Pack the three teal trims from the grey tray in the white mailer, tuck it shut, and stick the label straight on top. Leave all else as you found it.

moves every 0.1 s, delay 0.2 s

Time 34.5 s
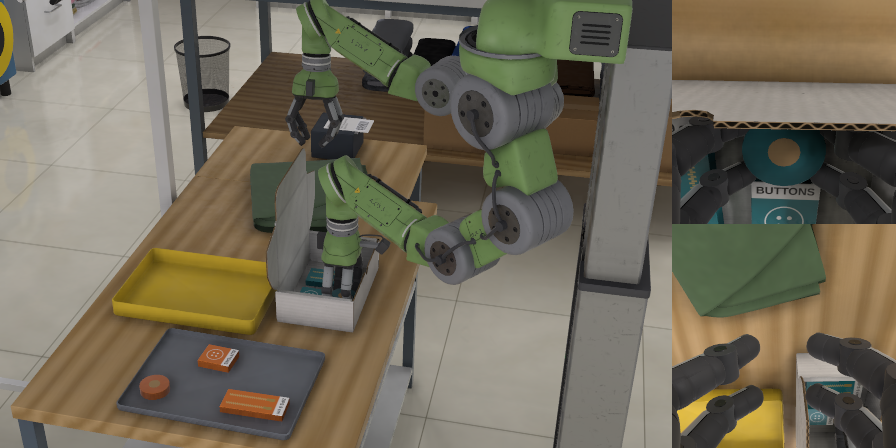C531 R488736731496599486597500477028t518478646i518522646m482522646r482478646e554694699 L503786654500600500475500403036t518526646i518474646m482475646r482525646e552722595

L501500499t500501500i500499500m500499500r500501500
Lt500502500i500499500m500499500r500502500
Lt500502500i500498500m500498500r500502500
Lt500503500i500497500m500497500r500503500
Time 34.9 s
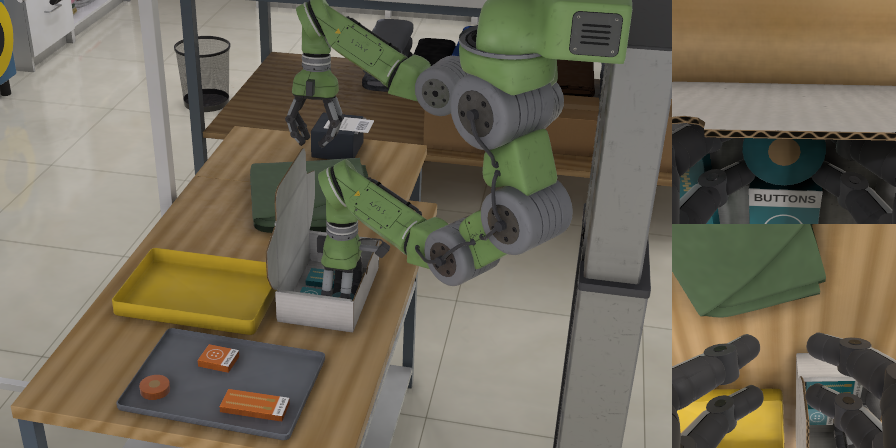C531 R488736731496599486597500477028t518478646i518522646m482522646r482478646e554694699 L503786654500600500475500403040t519528647i518472646m482473646r482527646e552722595

Lt500503500i500496500m500496500r500503500
Lt500503500i500498500r500503500
Li500498500m500497500
Lr500502500
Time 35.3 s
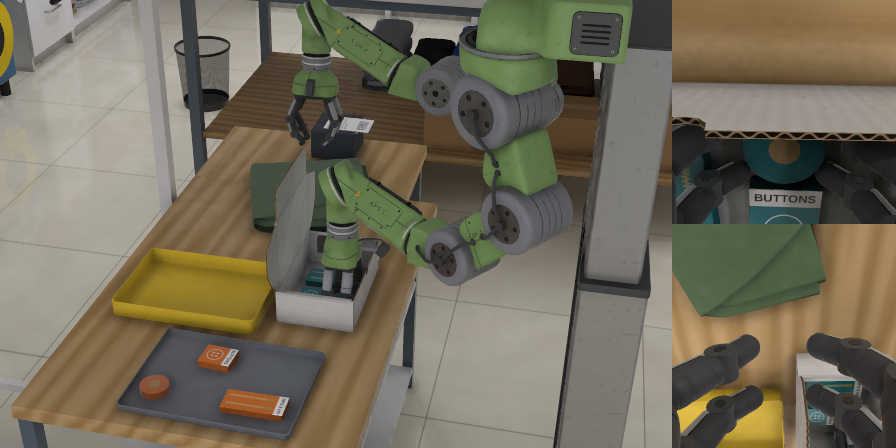C531 R488736731496599486597500477028t518478646i518522646m482522646r482478646e554694699 L503786654500600500475500403047t519532647i518469646m482469646r482531646e552722595

hold
Lt499500500
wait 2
L501489499
L501478499
L500468500
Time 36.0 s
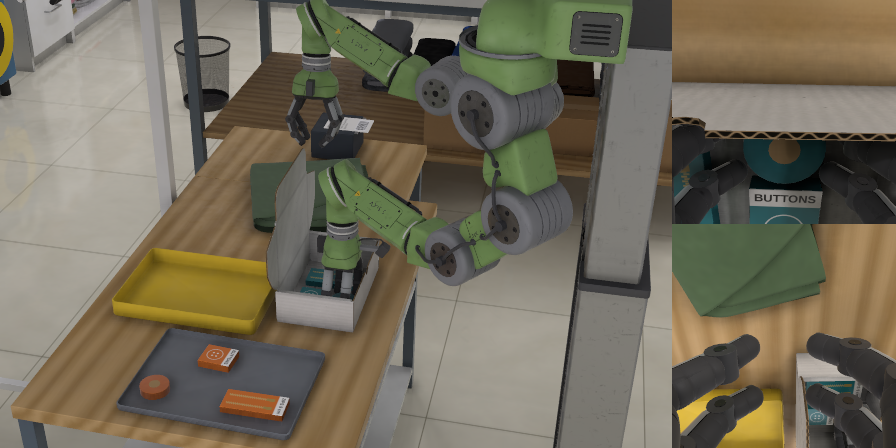C531 R488736731496599486597500477028t518478646i518522646m482522646r482478646e554694699 L503785654500600500475500403048t518532647i518468646m482468646r482532646e552722595

L500463499
L498459496500502500500
L495460493500506500500
L490465487500511500500
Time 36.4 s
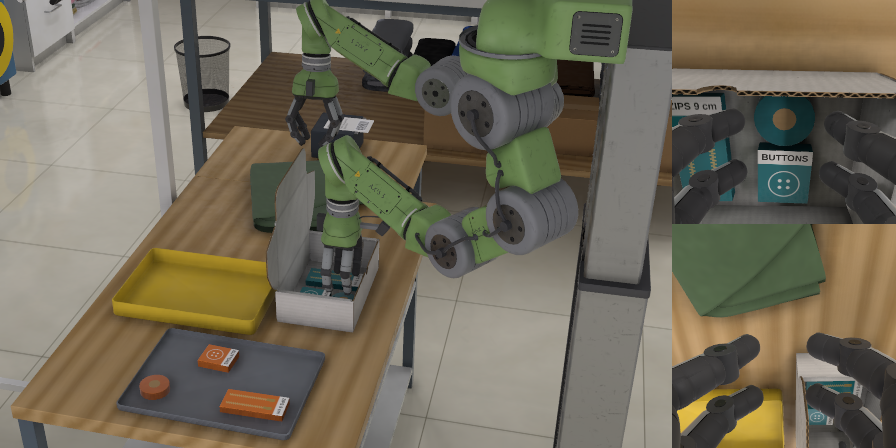C531 R489736731496599486597500477028t518478646i518522646m482522646r482478646e554694699 L503770654500600500474500403048t518532647i518468646m482468646r482532646e552717595

L485471481501515500500
L480473475502520501500
L478473472502524501500
L481477475501521501500
